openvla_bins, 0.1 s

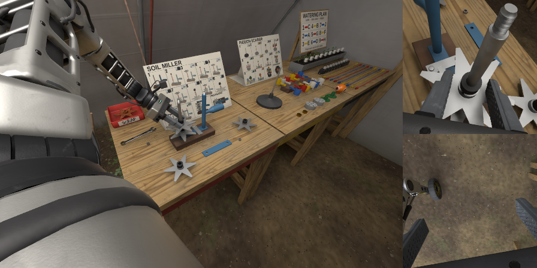R 489 403 -128, 0 73 68, 74 46 -50, 110. L -86 -52 619, 76 52 39, -9 68 -73, 42. Base. Head 43 43. Camera 1299, 0 -73 -68

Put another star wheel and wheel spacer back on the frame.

128 128 128 128 128 128 255 128 128 128 128 128 128 98 128 128 128 128 128
